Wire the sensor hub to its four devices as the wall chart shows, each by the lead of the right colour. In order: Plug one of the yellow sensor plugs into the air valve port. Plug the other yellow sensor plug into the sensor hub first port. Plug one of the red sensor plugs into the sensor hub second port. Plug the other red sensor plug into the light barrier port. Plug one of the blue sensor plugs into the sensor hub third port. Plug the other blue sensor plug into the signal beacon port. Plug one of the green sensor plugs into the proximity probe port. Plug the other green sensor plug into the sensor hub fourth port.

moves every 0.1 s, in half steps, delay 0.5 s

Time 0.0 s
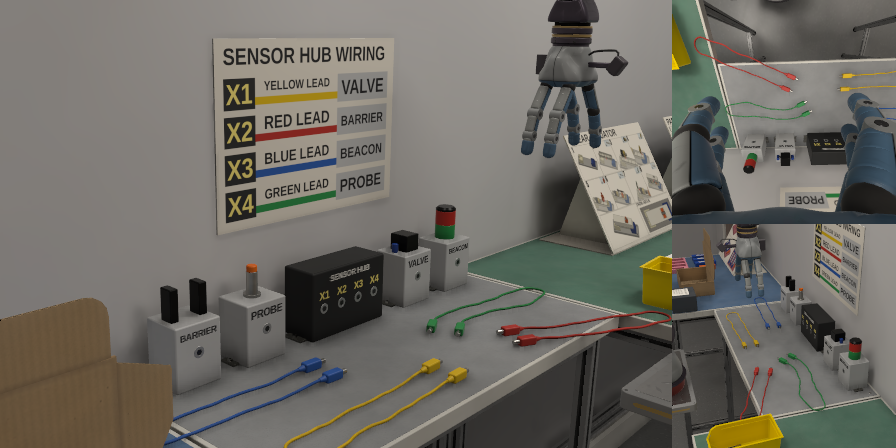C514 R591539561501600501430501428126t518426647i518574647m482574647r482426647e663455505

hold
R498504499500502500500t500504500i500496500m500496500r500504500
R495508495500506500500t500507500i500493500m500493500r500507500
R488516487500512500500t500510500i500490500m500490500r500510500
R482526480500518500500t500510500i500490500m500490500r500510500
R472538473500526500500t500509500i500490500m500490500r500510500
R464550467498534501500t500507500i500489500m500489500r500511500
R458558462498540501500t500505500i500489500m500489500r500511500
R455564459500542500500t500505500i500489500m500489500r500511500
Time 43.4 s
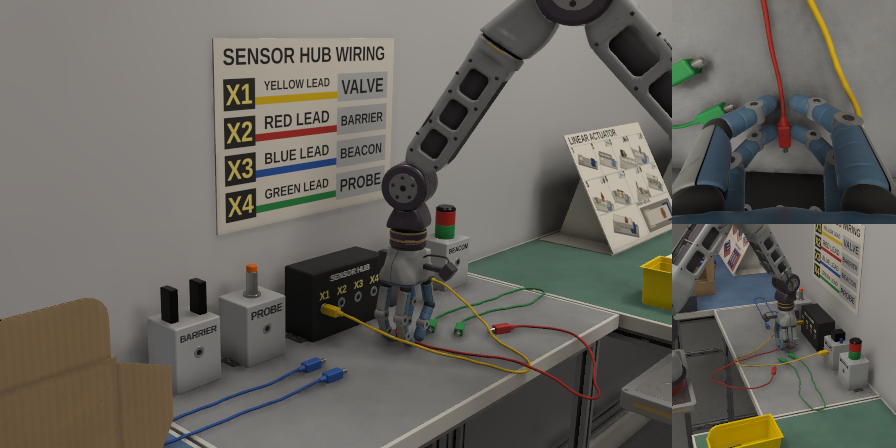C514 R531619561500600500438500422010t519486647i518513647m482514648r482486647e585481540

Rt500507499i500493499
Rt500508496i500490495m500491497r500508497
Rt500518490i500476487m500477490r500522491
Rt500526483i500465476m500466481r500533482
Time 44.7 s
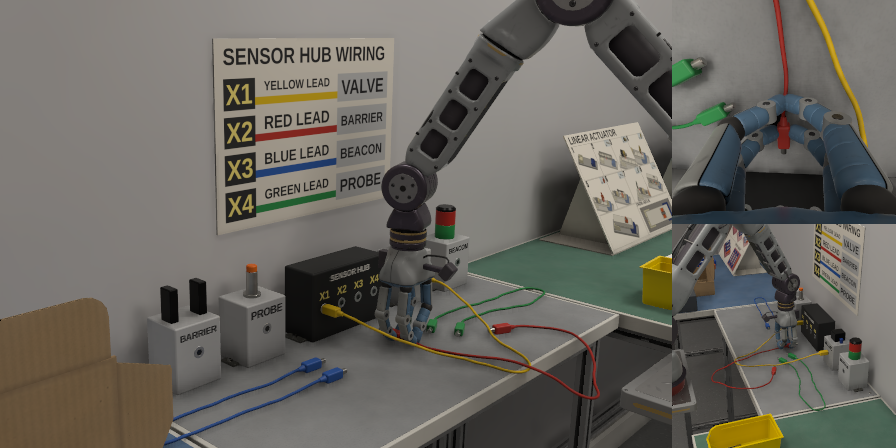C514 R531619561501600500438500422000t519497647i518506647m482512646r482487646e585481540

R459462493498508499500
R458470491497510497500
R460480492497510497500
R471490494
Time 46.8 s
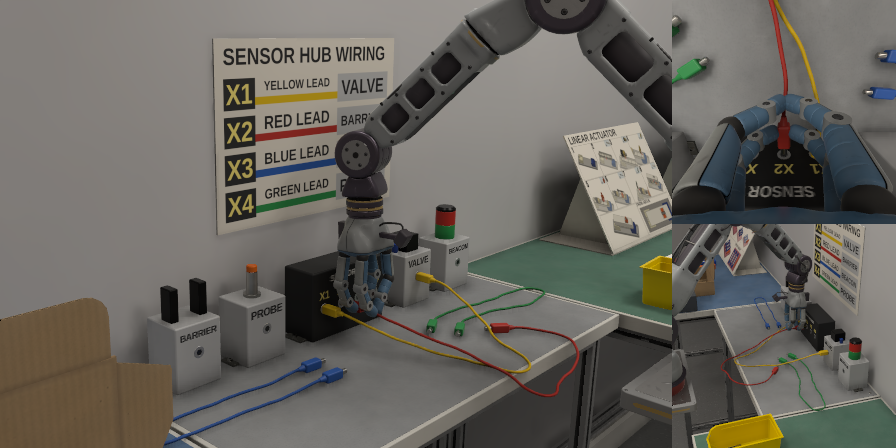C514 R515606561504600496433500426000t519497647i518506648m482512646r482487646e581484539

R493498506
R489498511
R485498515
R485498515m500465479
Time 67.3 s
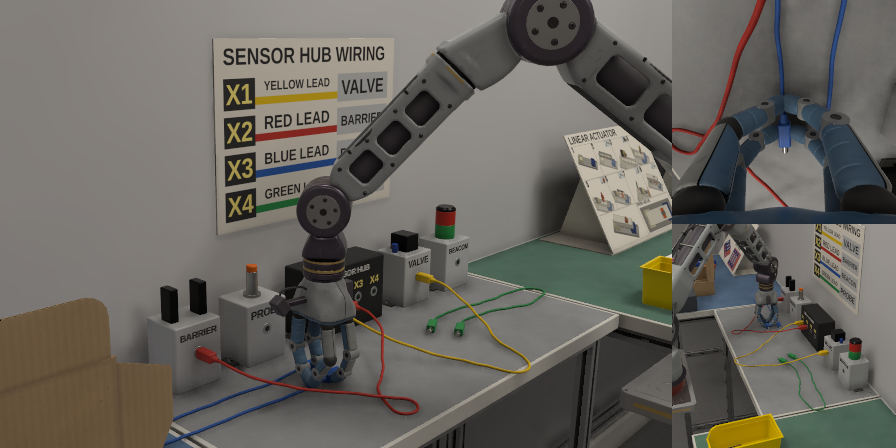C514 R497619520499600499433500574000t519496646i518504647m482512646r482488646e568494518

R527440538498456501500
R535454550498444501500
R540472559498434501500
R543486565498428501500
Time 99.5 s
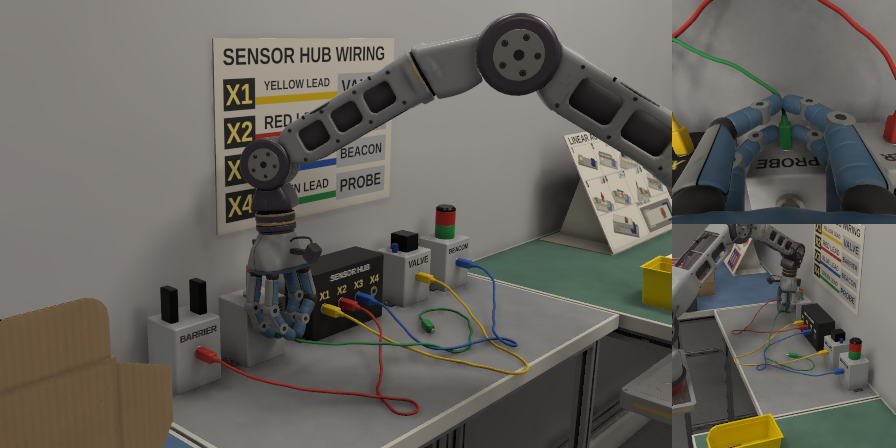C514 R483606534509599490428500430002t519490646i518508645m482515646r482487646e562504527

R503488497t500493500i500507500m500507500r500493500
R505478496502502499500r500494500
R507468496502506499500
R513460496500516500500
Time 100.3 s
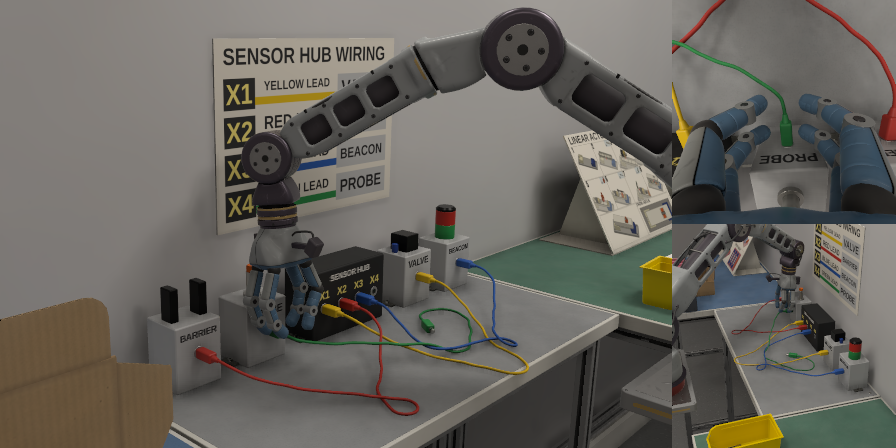C514 R484603533509599491427500431032t519476647i518524647m482525647r482476647e563502527

R542492517502570499500
R543498521502572499500
R543498521502572499500
R542500524502574499500
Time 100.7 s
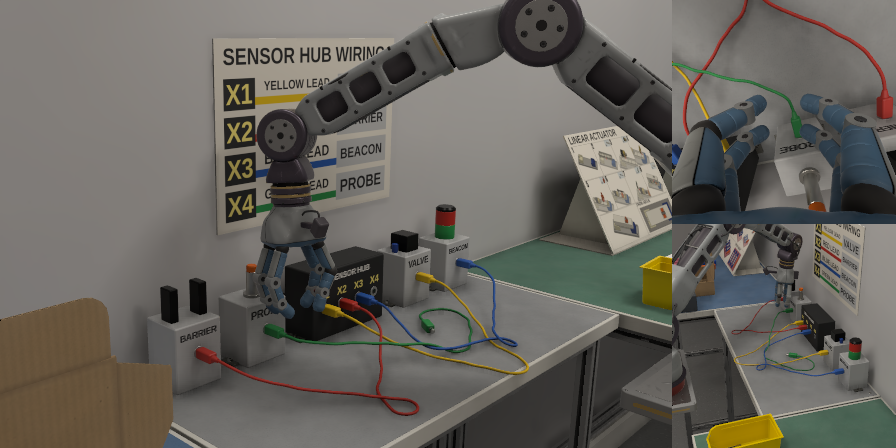C514 R489595534506599490414500449033t519475647i518525647m482526647r482475647e569495527

R541500526502574499500
R541500528502572499500
R542500530501572498500
R540500532501574498500
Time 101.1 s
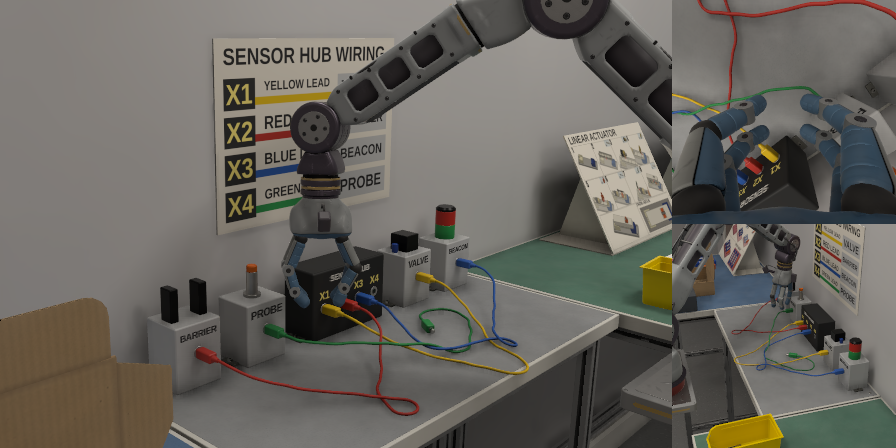C514 R497594537500599490400500497033t519475647i518525647m482526647r482475647e577486528

R539502535503574497500
R539500537503572497500
R538500539501572498500
R541500541501574498500
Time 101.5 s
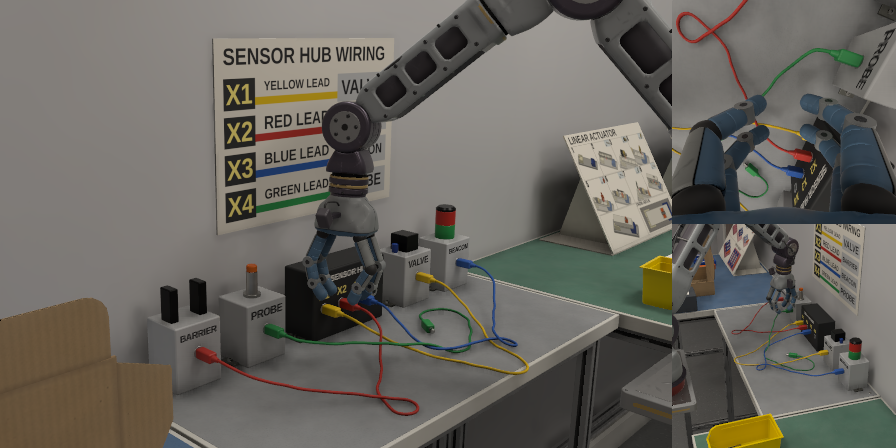C514 R506594543495600492412500548033t519475647i518525647m482526647r482475647e584479530

R539500543501574496500
R539500543499572496500
R540500545499572498500
R542500544501572498500
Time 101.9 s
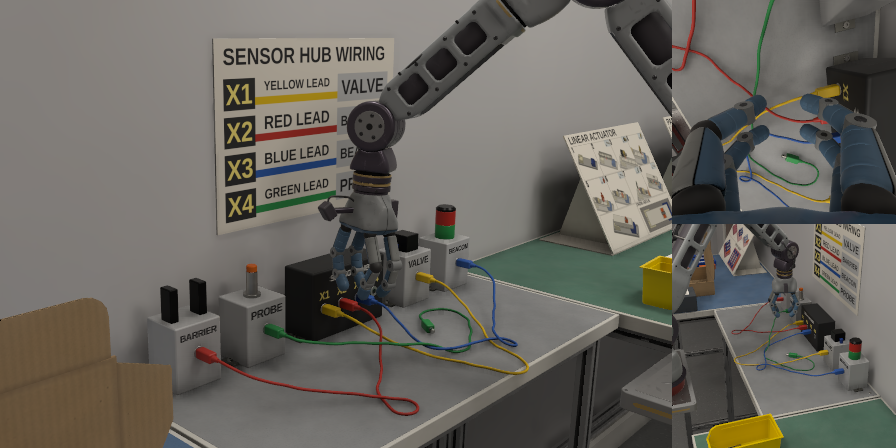C514 R514594551494600497449500586033t519475647i518525647m482526647r482475647e589475531

R542500544501574496500
R542502546499574496500
R542504546499572496500
R544512546499572498500
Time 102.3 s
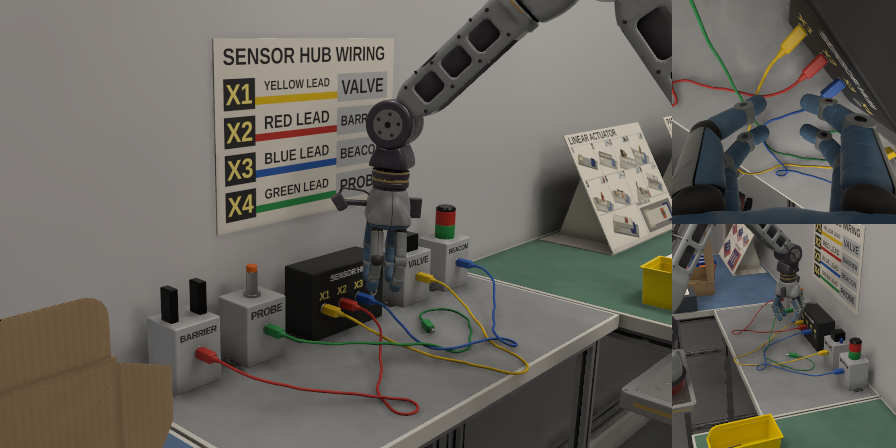C514 R522594560495600499499501600033t519475647i518525647m482526647r482475647e594473534

R544520544499570498500
R536530538498560499500
R530538531498548499500
R520540526499536498500
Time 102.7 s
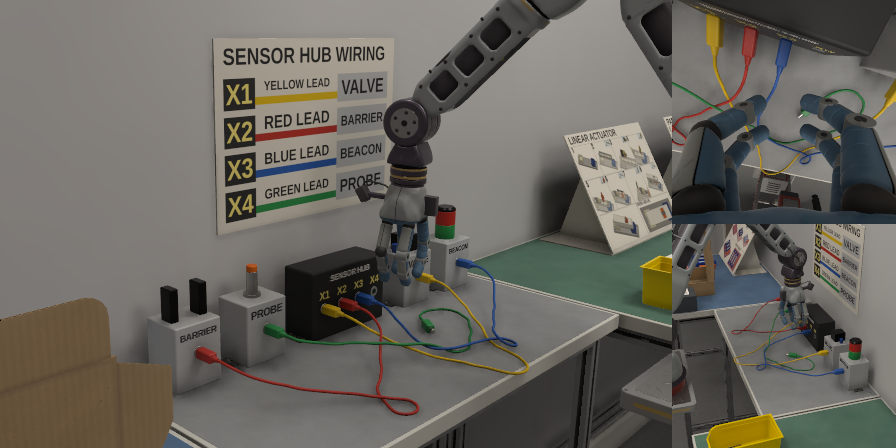C514 R531594570497600501550500586033t519475647i518525647m482526647r482475647e598471538

R511534518499524498500
R503526512500512500500
R500516506
R499508502502502499500
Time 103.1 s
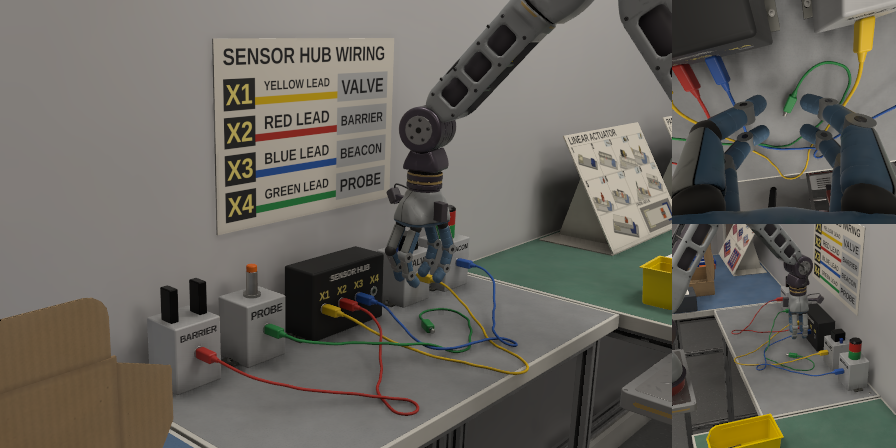C514 R539599578499600501584501554033t519475647i518525647m482526647r482475647e600472543

hold
R499500498500500500500
R500500500
hold
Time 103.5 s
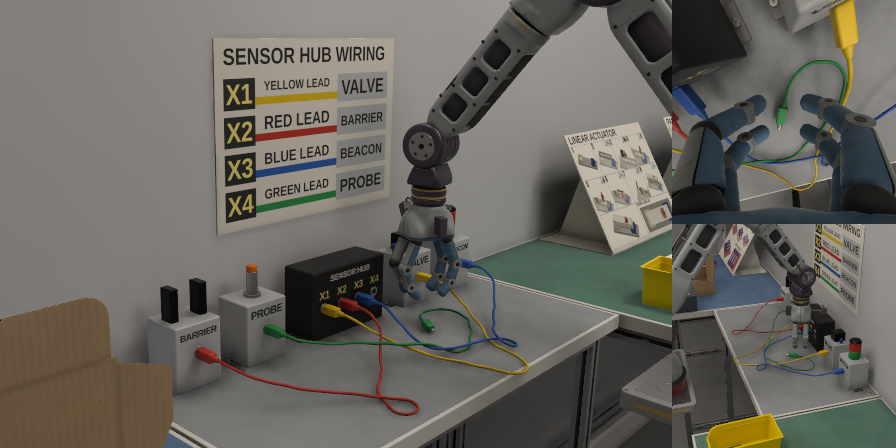C514 R541606582499600500591500541033t519475647i518525647m482526647r482475647e597475547

R500500500500502500500t500502500i500497500m500497500r500502500
R501506498502510499500t500505500i500494500m500494500r500505500
R503516495502518501500t500505500
R502528493502524501500t500505500i500494500m500494500r500505500
R504536493502524501500t500505500i500494500m500494500r500505500
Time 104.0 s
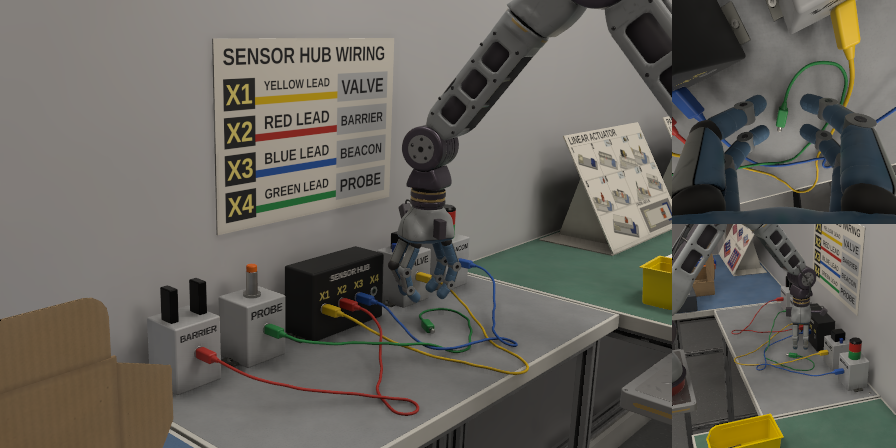C514 R541606582500600501591500540033t519475647i518525647m482526647r482475647e597475548

R503542495502518501500t500505500i500494500m500494500r500505500
R501542498502510499500t500505500i500494500m500494500r500505500
R500534500t500505500i500494500m500494500r500505500
R500520500t500505500i500494500m500494500r500505500
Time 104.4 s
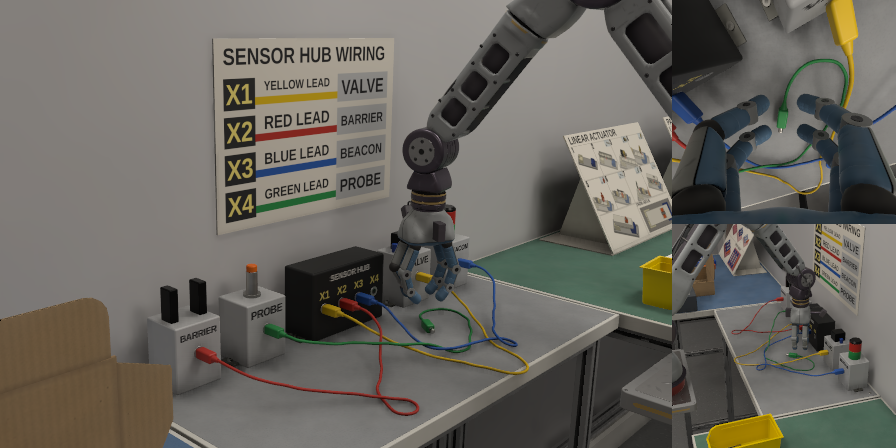C514 R541608581499600502594500534025t519479647i518520647m482521647r482478647e596476547

R500510500t500505500i500494500m500499500r500501500
Rt500505500i500494500m500499499r500500499
Rt500505500
Rt500505500i500493499
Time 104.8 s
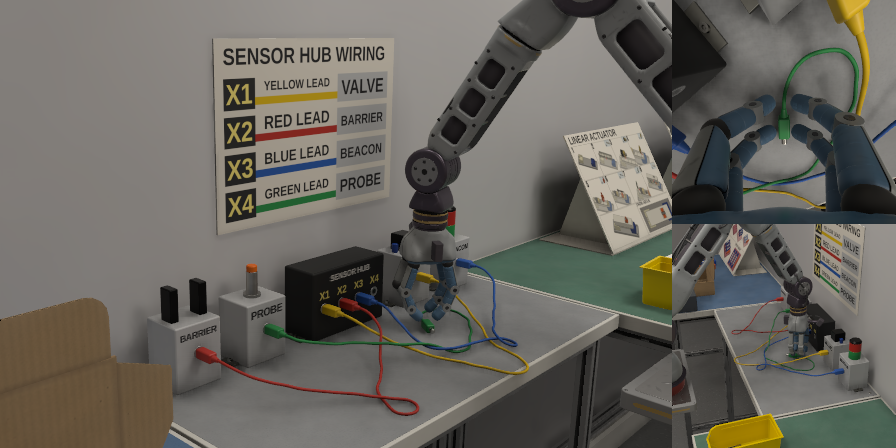C514 R542616580499600503598500522013t519485647i518514647m482515647r482484647e592479549

Rt500506499i500493499
Rt500507499
Rt500507497i500489495m500492497r500507498
Rt500517491i500476486m500478490r500520491
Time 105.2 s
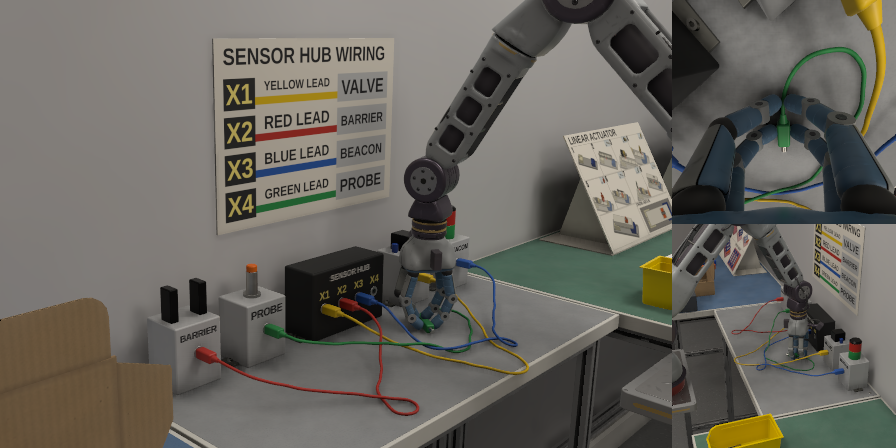C514 R542619580500600503598500521001t519491647i518508647m482513648r482485647e590481550

Rt500525485i500464476m500466481r500532483
Rt500527483i500462473m500464478r500534480
Rr500534481
Rm500466479
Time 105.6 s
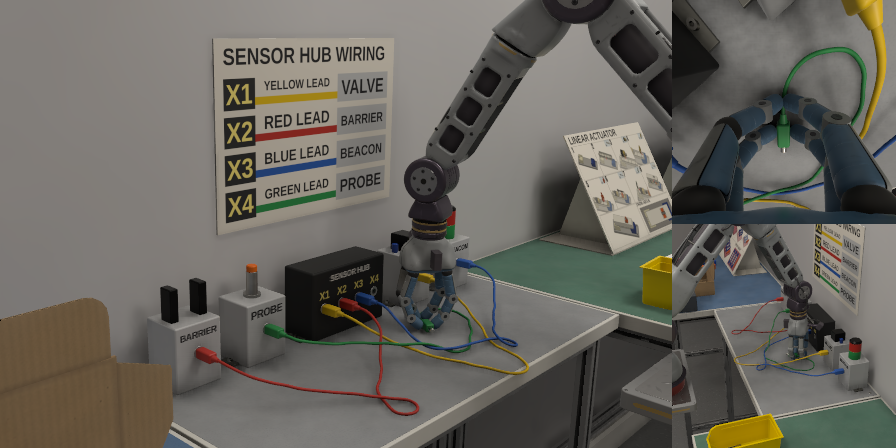C514 R542619580500600504598500522000t519493648i518507649m482513647r482484646e590481550

hold
R502498499
R503488497
R507474494
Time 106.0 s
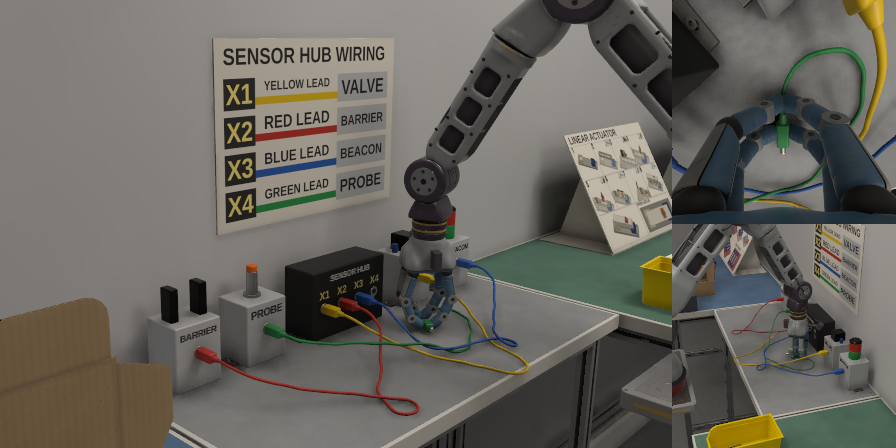C514 R542619580500600504598500522000t519496646i518504647m482510646r482486646e590481550

R509448489500498500500
R512426484500494500500
R512406482500482500500
R509404481500470500500
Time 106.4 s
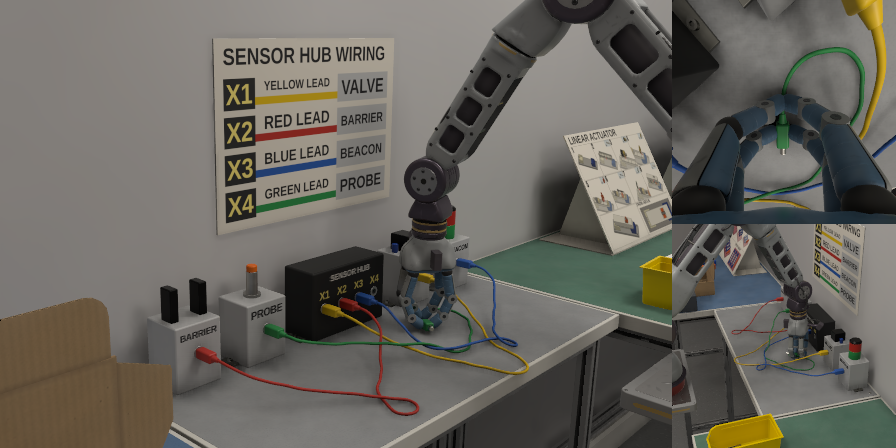C514 R542619580500600504598500522000t519496646i518505647m482510646r482486646e591480550

R507416479500456500500
R504436478500446500500
R504462476500436500500
R503482474500430500500
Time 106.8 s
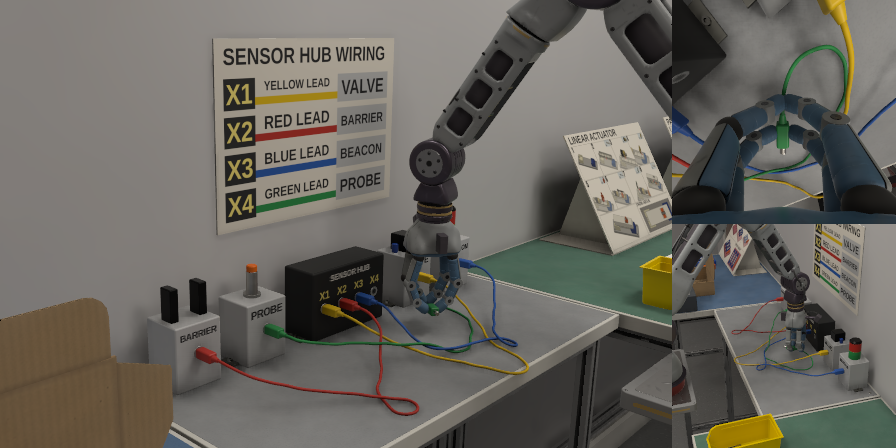C514 R544609578499600504597500523000t519496646i518505648m482510646r482486646e597474545

R501494475500426500500
R501498475500426500500
R501500475500426500500
R502500477500428500500
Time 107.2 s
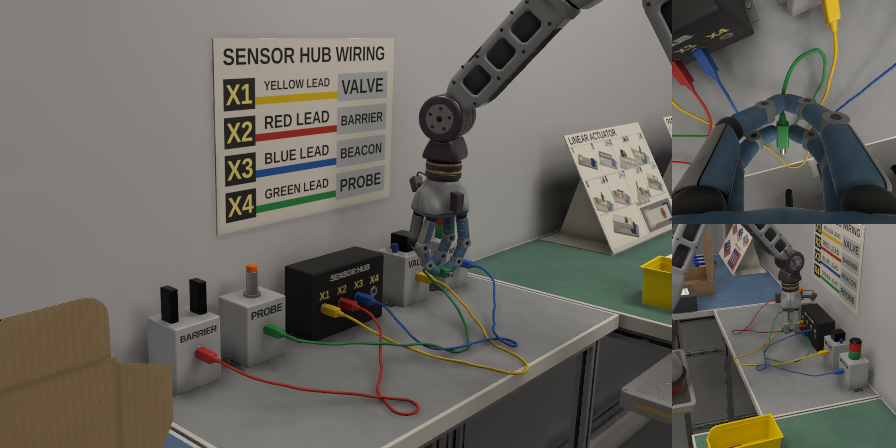C514 R545591574498600504586500551000t519496646i518505648m482510646r482486646e608466538

R502500479500428500500
R500500479500426500500
R499500482500426500500
R500500484500426500500
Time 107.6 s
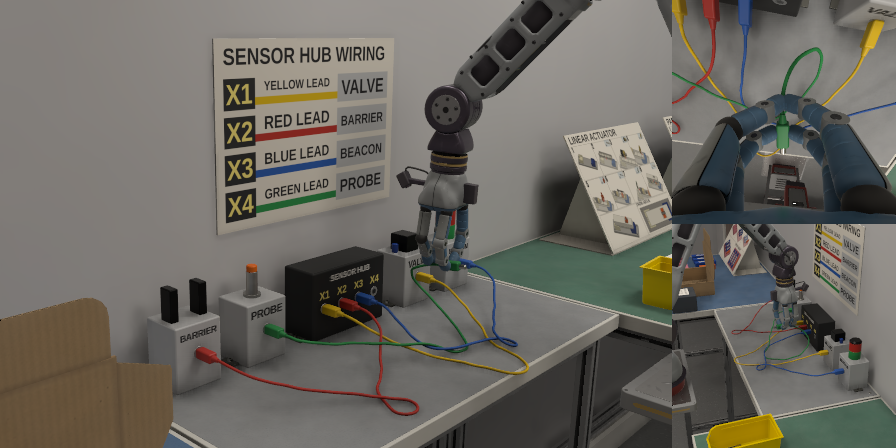C514 R546589569496600502549500587000t519496646i518505648m482510646r482486646e611464535

R499500488498428501500
R497500490498428501500
R494502493500426500500
R493500496500426500500
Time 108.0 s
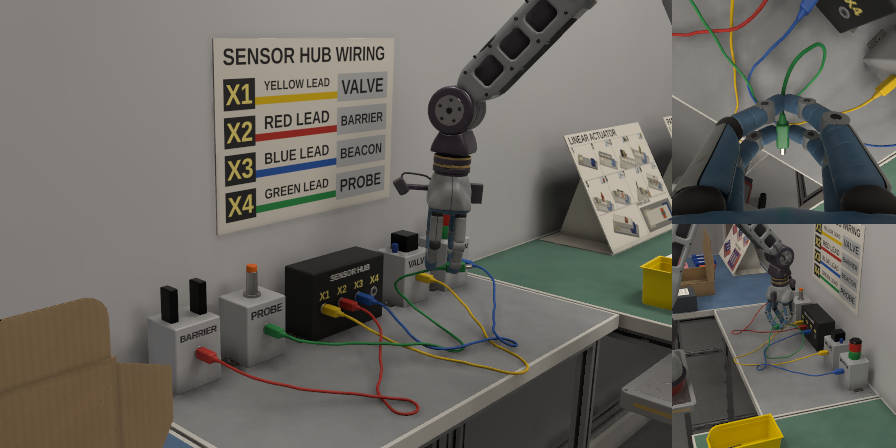C514 R546589564496600500499500600000t519496646i518505648m482510646r482486646e612463533

R492500500500426500500
R491500505500426500500
R490500507501426502500
R488500510500428500500
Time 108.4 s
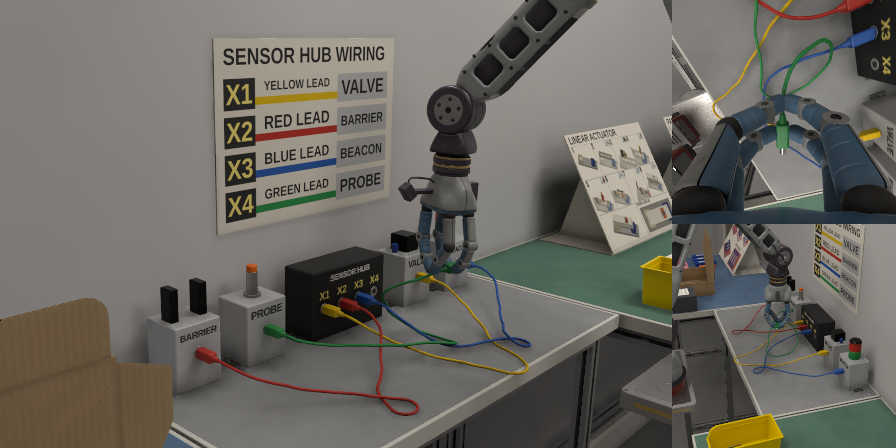C514 R546589561496600497449500586000t519496646i518505648m482510646r482486646e612463533

R487500512500428500500
R484502517500426500500
R485500519500426500500
R483506521500428500500
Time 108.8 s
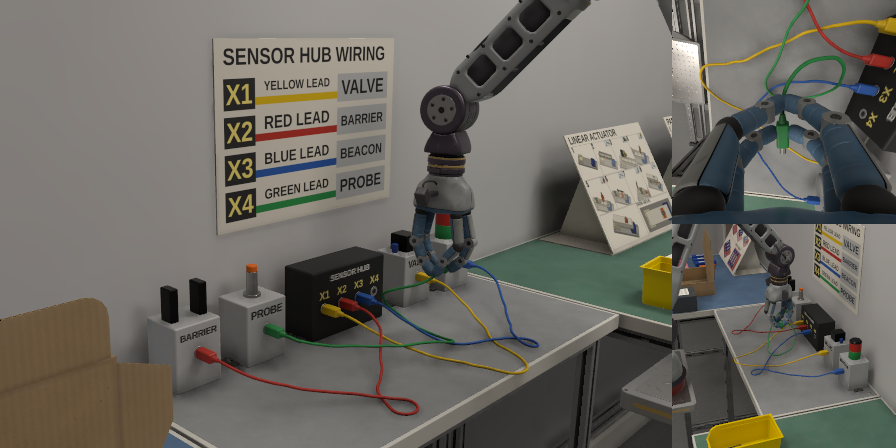C514 R544589561498600496412500547000t519496646i518505648m482510646r482486646e610464533

R481516522500430500500
R482530524500434500500
R482544524500444500500
R483554521500456500500
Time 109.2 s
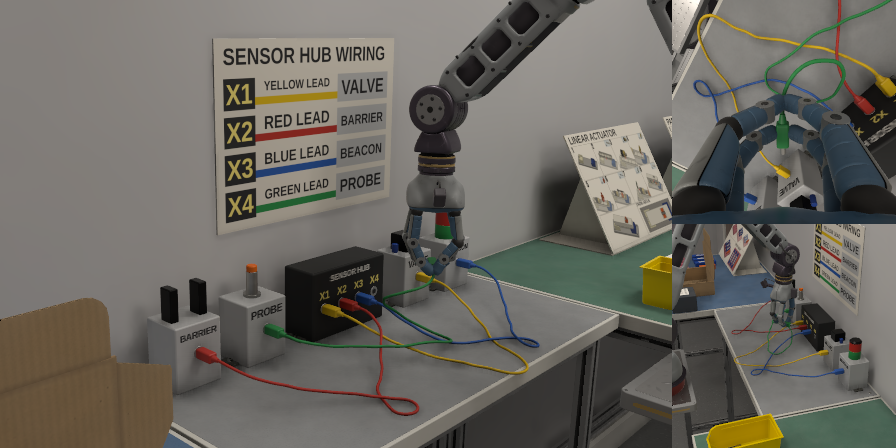C514 R542589563500600495400500496000t519496646i518505648m482510646r482486646e607466535

R483556519501470502500
R484552517501482502500
R487538514500492500500
R490524509
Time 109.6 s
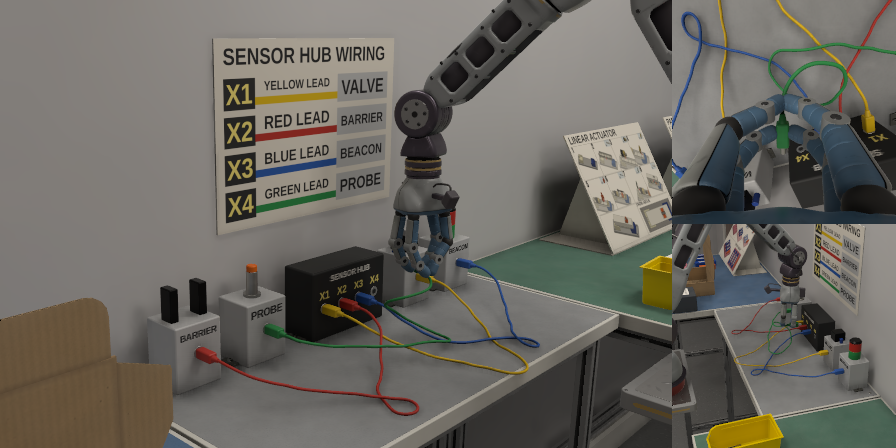C514 R538592568503600496415500448000t519496646i518505648m482510646r482486646e601470539

hold
hold
hold
hold
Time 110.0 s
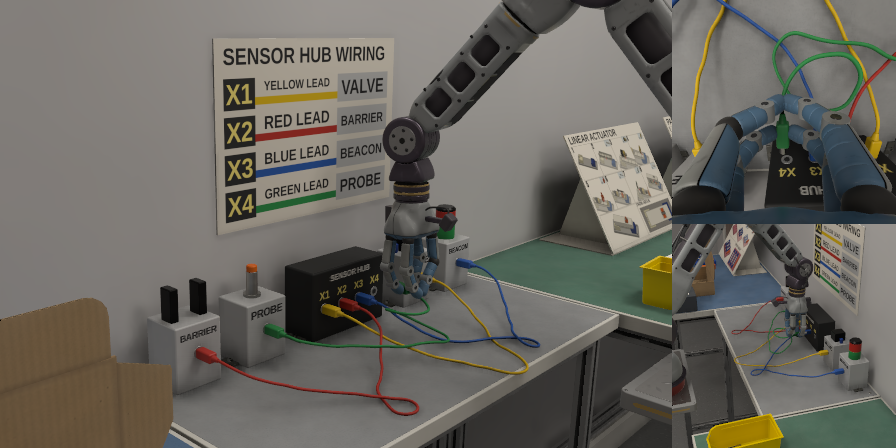C514 R534603572504600496429500429000t519496646i518505648m482510646r482486646e593476543

R500500500
hold
hold
hold
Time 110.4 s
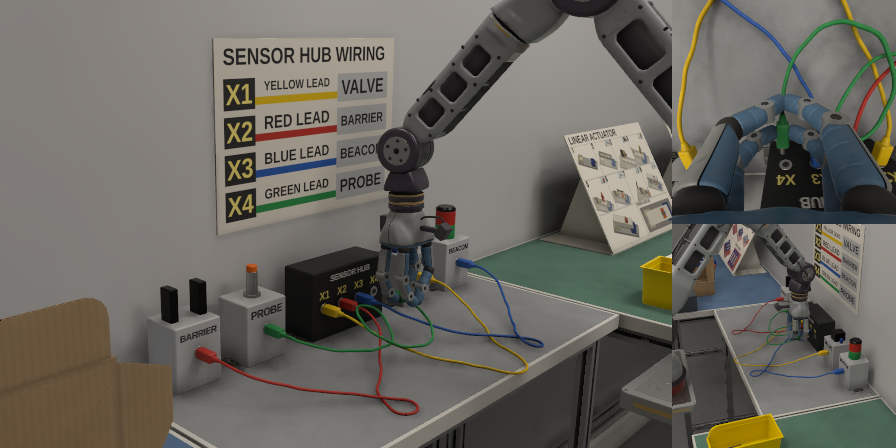C514 R533606573504600496430500428000t519496646i518505648m482510646r482486646e591478545

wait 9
R493500506498496499500
R485502513497494497500
R482502516497496497500
R483502515497498497500
R487502512
R490502509
R493500506
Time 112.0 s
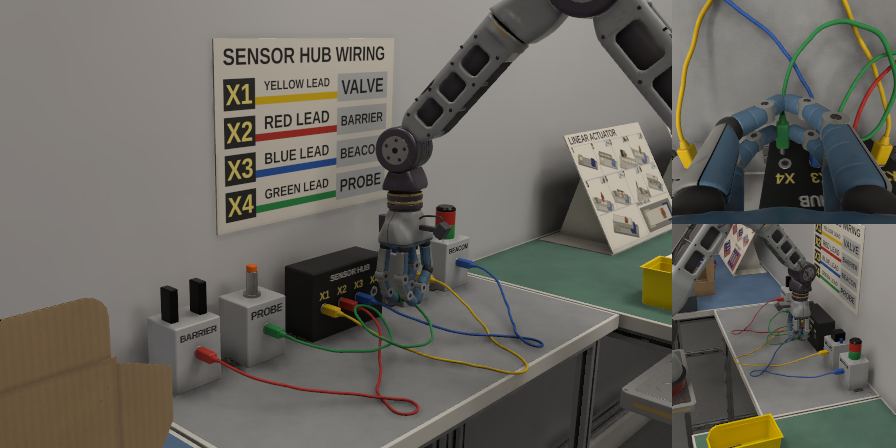C514 R532606574505600495431500427000t519496646i518505648m482510646r482486646e590479545

R493500506
R495500505
R495500505
hold
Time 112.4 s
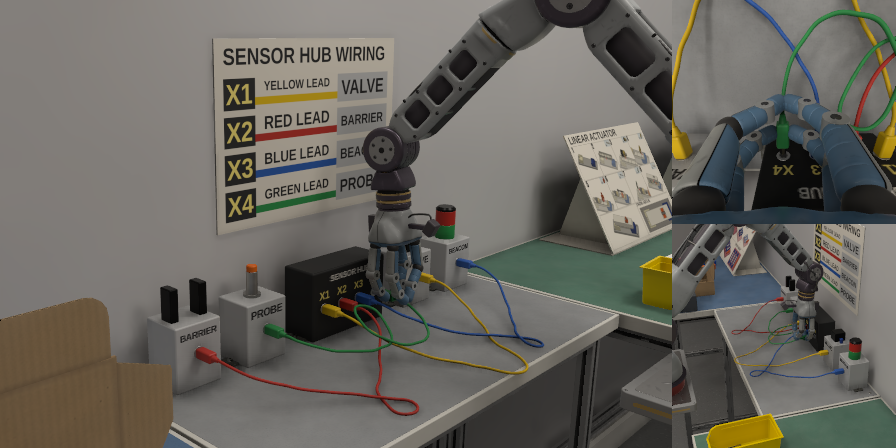C514 R529607576507600494432500426000t519496646i518505648m482510646r482486646e587482547

hold
hold
R493498506
R488498510
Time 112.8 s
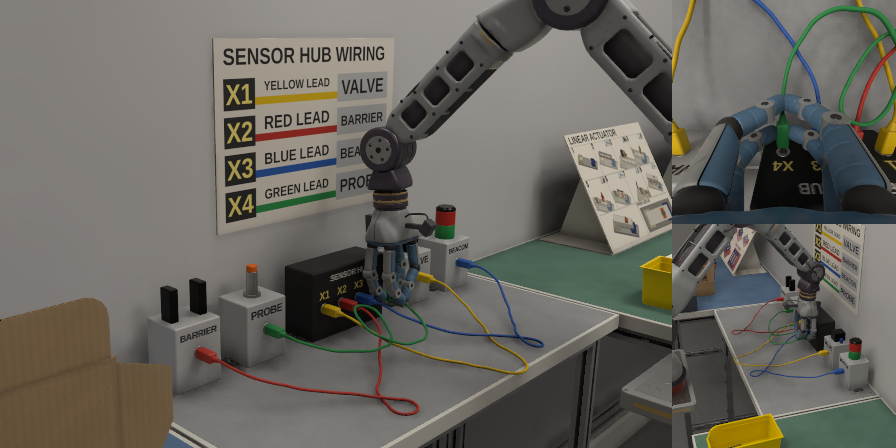C514 R528607578507600494432500426000t519496646i518505648m482510646r482486646e587483548

R485498513
R485498515
hold
R492498508
hold
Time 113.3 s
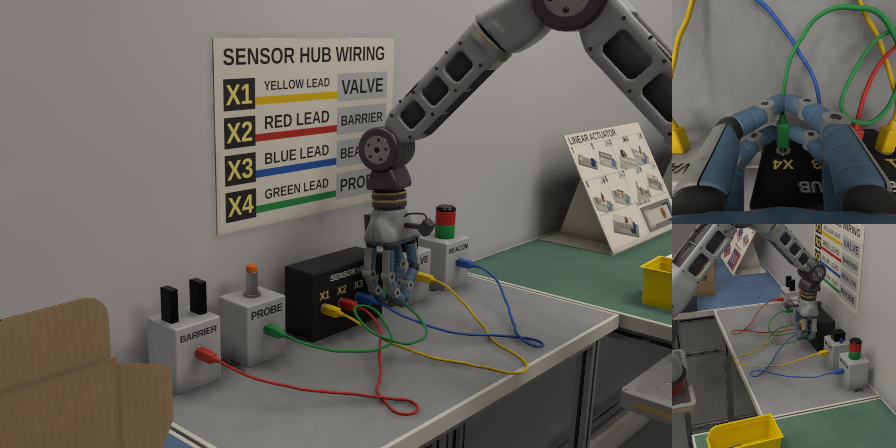C514 R527607578507600494432500426000t519496646i518505648m482510646r482486646e586483548

hold
R498500501
R503500497
R503500497
